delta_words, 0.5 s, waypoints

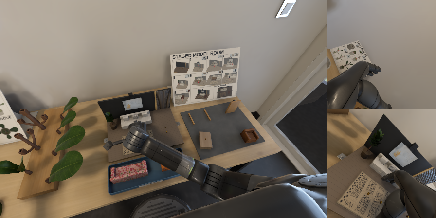R -126 629 335, 4 100 5, -28 -3 96, 96, tips 15 -17 121, 21 106 124, 4 111 123, -13 112 119, -28 109 99. L -532 287 54, 35 -13 93, 94 4 -35, 96, tips 15 12 123, 21 -106 124, 4 -106 125, -13 -107 122, -28 -104 102. Base. Head -14 50. Camera 665, 0 77 64, 100 0 0

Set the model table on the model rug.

R up 7 tipaway 0t500501500i500503498m500500500r500498501l500500500 B500500500
